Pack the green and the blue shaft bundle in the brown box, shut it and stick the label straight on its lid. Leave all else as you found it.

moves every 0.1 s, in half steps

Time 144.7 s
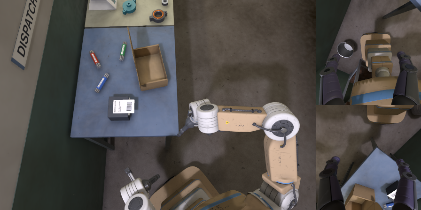C572 R531730300500600500419500441126t500426646i500574647e583651283 L476722234500600500581500558126t500575646i500426647e452644184

R500498498 L500498498
R500492498 L500494498
R500482496e497502512 L500482496e495494507
R502466496e496496520 L502466496e493482509
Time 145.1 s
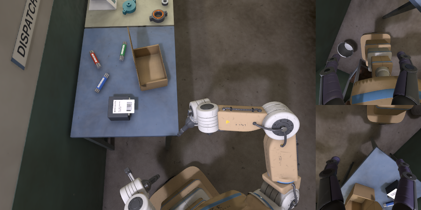C572 R531728300500600500419500441126t500426646i500574647e583650284 L476720234500600500581500558126t500575646i500426647e452643184

R502452498e494486519 L500452498e495470509
R500444498e491476509 L500444498e499464506
R500448496e491470505 L500448496e499464506
R500454496e494466501 L502456496e499466508
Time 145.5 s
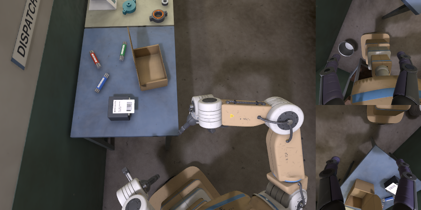C572 R531717300500600500419500441126t500426646i500574647e583645286 L476710234500600500581500558126t500575646i500426647e451636185

R500456496e494462499 L502456498e499466508
R500454498e494458497 L500454498e499464506
R500454498e494458497 L500456496e497464506
R500456496e494458499 L500456496e497466508
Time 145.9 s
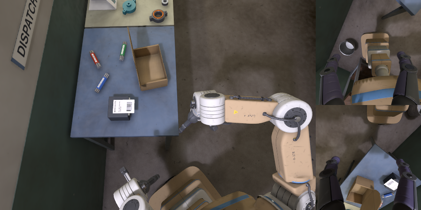C572 R531708300500600500419500441126t500426646i500574647e582637286 L477701234500600500581500558126t500575646i500426647e451628185

R500454496e496458500 L500454498e497466508
R502458498e496460500 L500456498e497468510
R502464498e496464502 L500466498e493472511
R500480496e496476503 L502480498e493482509
